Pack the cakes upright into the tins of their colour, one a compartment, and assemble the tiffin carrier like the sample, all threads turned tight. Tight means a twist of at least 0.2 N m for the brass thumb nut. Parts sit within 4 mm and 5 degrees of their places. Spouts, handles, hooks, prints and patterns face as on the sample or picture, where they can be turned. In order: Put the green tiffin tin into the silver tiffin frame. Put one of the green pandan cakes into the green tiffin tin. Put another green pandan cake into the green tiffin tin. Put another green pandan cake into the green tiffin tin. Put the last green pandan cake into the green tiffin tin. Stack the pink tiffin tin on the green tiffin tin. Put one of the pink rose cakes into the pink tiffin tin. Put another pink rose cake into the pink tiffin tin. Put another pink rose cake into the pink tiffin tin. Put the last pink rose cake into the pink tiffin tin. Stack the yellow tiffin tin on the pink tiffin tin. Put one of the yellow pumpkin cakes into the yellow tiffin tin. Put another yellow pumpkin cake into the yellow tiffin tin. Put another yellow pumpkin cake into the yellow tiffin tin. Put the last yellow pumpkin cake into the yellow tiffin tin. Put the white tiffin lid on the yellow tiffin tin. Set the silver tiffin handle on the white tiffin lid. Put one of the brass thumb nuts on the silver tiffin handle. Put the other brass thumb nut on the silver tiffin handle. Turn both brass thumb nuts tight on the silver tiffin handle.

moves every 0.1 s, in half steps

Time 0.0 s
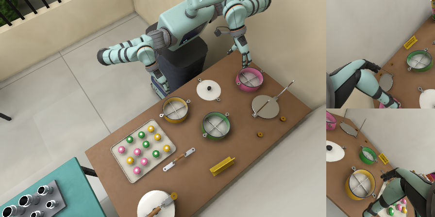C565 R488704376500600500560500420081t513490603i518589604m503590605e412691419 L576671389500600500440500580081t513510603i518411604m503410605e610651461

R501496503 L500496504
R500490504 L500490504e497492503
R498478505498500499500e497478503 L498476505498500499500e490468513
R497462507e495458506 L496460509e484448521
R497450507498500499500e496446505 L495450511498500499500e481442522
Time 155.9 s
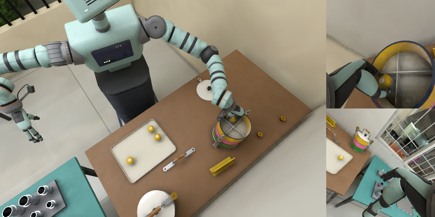C565 R364672309500600500537500407081t513490603i518589604m503590605e298650373 L577716335500600500400500507019t512483604i513440605m505464556e550686411

Lt500501500i500499500
Lt501501500
Lt500502500i499498500
Lt500503500i499497500
Lt500504500i500496500
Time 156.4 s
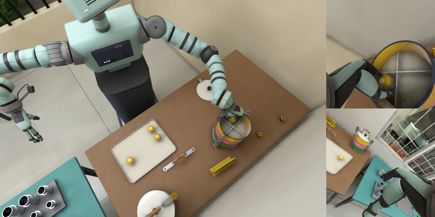C565 R364672309500600500537500407081t513490603i518589604m503590605e298650373 L577716335500600500400500507024t512487605i512436605m505464556e550686411

Lm500500501
Li500497500m500500503
L500492503i500498500m500500504
L497478503m500500504
L490460499500502500500m500500503
L471444491499512502500m500500502
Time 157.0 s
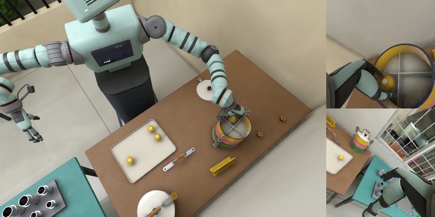C565 R364672309500600500537500407081t513490603i518589604m503590605e298650373 L576712335500600500400500508028t512488605i512433605m505464561e550684410

L449440482496522502500t500502500i500498500
L430460474496530502500
L421484468496534502500
L419496469495536503500
L417500470495536503500i501500500
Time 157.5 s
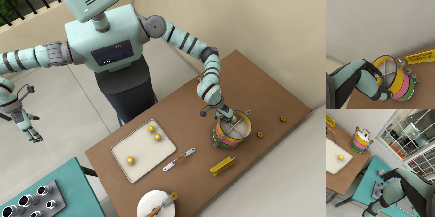C565 R364672309500600500537500407081t513490603i518589604m503590605e298650373 L557704327498600496407500536030t512490605i512431605m505464562e549684407

L419502474495536503500
L419506480495536503500
L420510486495536506500
L420514491495536506500
L422520498496534505500
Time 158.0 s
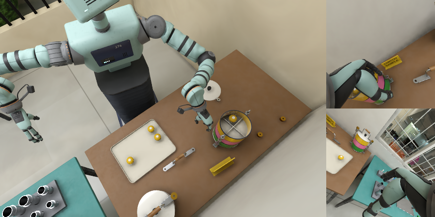C565 R364672309500600500537500407081t513490603i518589604m503590605e298650373 L534707321493600493425499566030t512490605i513431605m505464562e545690405

L424524502498534506500
L422528507498536506500
L422532514496536507500
L423534518496536507500
L425536519498536506500
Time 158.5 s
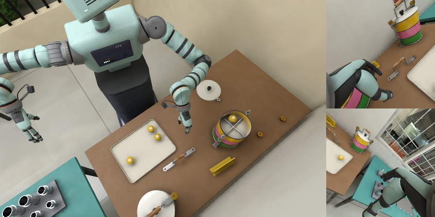C565 R364672309500600500537500407081t513490603i518589604m503590605e298650373 L512715323486599494451499587030t512490605i513431605m505464562e542698407

L425538519499536507500
L423536521499536507500
L423536521498536506500
L425536519498536506500
L422538519499536507500e471536506
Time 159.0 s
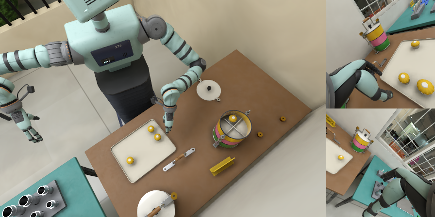C565 R364672309500600500537500407081t513490603i518589604m503590605e298650373 L490727328480598498484498599030t512490605i513431605m505464562e537707410

L423536518499534507500
L425536519498534506500
L435536517498532506500
L458534511499520504500
L481526507499508504500
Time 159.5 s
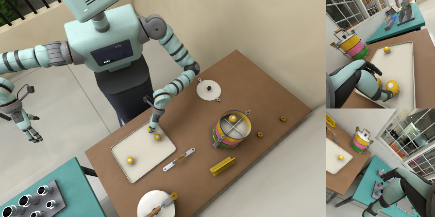C565 R364672309500600500537500407081t513490603i518589604m503590605e298650373 L471737332475597504513500599030t512490605i513431605m505464562e529714410

L495512503499504502500
L500502503
hold
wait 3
L503496503
hold
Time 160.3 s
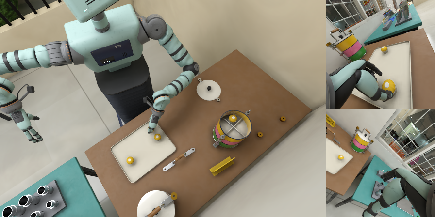C565 R364672309500600500537500407081t513490603i518589604m503590605e298650373 L470739332475597504515500599030t512490605i513431605m505464562e529715411

L503498503
hold
hold
L502510501t501499500i500501500
L503524503t501496500i500504500
L503528503t500499500i499500500
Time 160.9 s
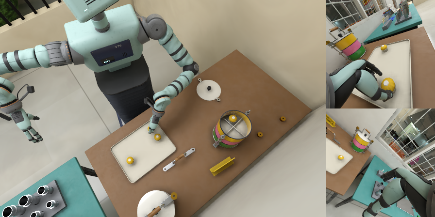C565 R364672309500600500537500407081t513490603i518589604m503590605e298650373 L471742332475597504515500599029t513489605i513432605m505464562e529716412

L500524503t500495500i500504500
L500514503t500498500i500502500
L500504503t500496500i500505500
Lt500496500i500505500
Lt500496500i500505500
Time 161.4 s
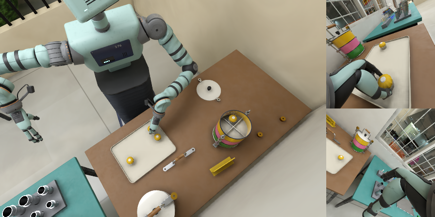C565 R364672309500600500537500407081t513490603i518589604m503590605e298650373 L471747332475597504515500599022t513485605i513437605m505464562e528717414

Lt500498500i500502500
Lt500495499i501505499m500500498
L502494501m500500497
L506484502t500494499i500506499
L515470508m500500497
L538456517500498500500
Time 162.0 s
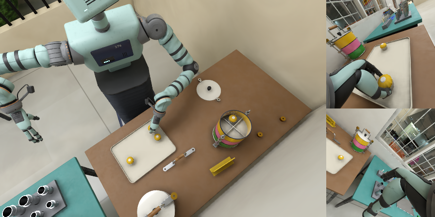C565 R364672308500600500537500407081t513490603i518589604m503590605e298650373 L472743333475597504515500599020t513484604i512439605m505464559e529716414

L563446528m500500498
L573444535500498500500
L578444536
L580442533500498500500e551448545
L583442527e546446545
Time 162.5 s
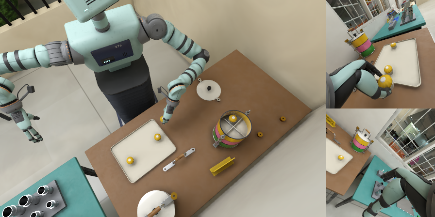C565 R364672309500600500537500407081t513490603i518589604m503590605e298650373 L492728341475597503513501599019t513484604i512439605m505464557e544703425

L584444520502498501500e540442540
L586446514e534442535
L590448504500498500500e527448527
L590450494e521454513
L588454484501498498500e516462500
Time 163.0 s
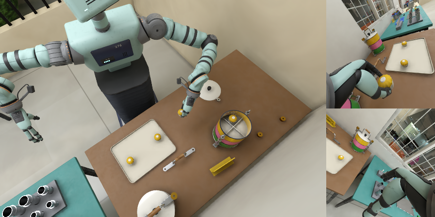C565 R364672309500600500537500407081t513490603i518589604m503590605e298650373 L516714343474596503511500599019t513483604i512439605m505464557e553688433

L589458477e511470488
L587458473500498500500
L587458470498496499500
L587460470
L587462470
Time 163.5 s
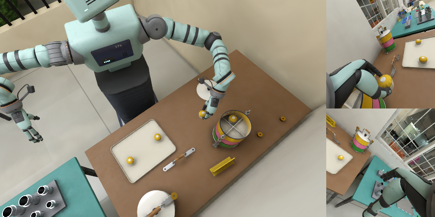C565 R364672309500600500537500407081t513490603i518589604m503590605e298650373 L541703335474596502509500600019t513483604i512439605m505464557e555681428

L586462469500498500500
L586464469501496498500
L584482470500496497500
L577510472
L548546481
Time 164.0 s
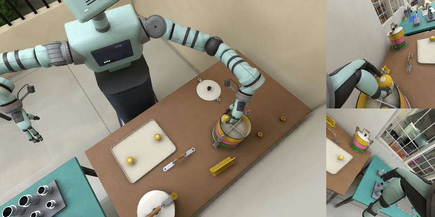C565 R364672309500600500537500407081t513490603i518589604m503590605e298650373 L565698326473596502507500600019t513483604i512439605m505464557e554676413

L518574495
L504566501
L499542502
L497518503
hold
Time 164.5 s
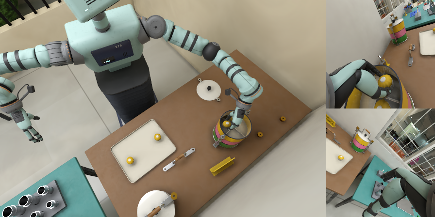C565 R364671309500600500537500407081t513490603i518589604m503590605e298650373 L567712325474597502507500600019t513483604i512440605m505464557e551682412

L499498502
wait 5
L497496503
hold
L499496502
hold
hold
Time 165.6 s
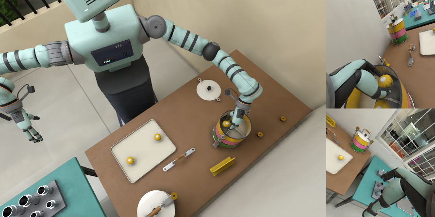C565 R364672309500600500537500407081t513490603i518589604m503590605e298650373 L567712325474597502507500600019t513483604i512440605m505464557e551682412

L499506502
L497516500t500495499i501505499m500499499
L499518502
L500514503t500496500i501504500
Lt500499500i500501500m500501500
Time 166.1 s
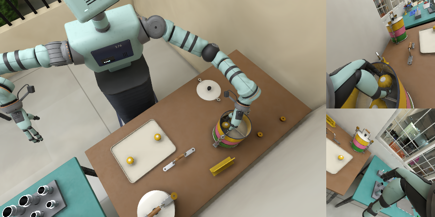C565 R364672309500600500537500407081t513490603i518589604m503590605e298650373 L567716325474597502507500600019t513483604i513440605m505463556e551684412

Lt500501500i499499500m500501501
Lt500502500i499498500
L499496502t500502500i500498500
Lt500503500i500497500
Lt500504500i500496500
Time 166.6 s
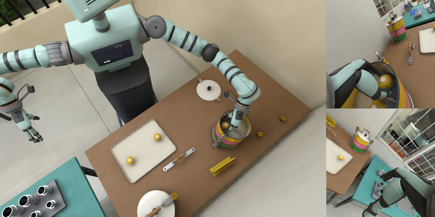C565 R364672309500600500537500407081t513490603i518589604m503590605e298650373 L567716325474597502507500600023t512486604i512436605m505464557e551684412

hold
Li500497500m500500503
L499492502m500500504
L499476502i501499500m500500504
L496456502m500500503
L489428501
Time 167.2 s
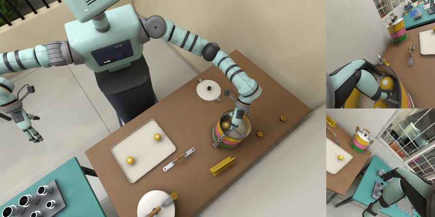C565 R364672309500600500537500407081t513490603i518589604m503590605e298650373 L567712325474597502507500600028t512489604i513433605m505464561e551682412

L473414495500500503500t500502500i500498500
L444430485
L418462479500502506500
L406496474501502508500
L403520471501502508500
